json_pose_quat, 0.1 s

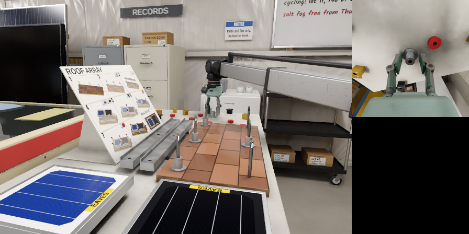R 606 857 905, 0 0 -100, 0 100 0, 44. Base. Camera -513 305 1157, 80 56 -22, 57 -82 0
{"arm": {"position": [0.606, 0.857, 0.905], "rotation": [0.000, 0.001, 1.000, 0.000], "gripper": 0.044}, "base": [0.000, 0.000, 0.000]}

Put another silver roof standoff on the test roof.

{"arm": {"position": [0.606, 0.857, 0.906], "gripper": 0.012}}
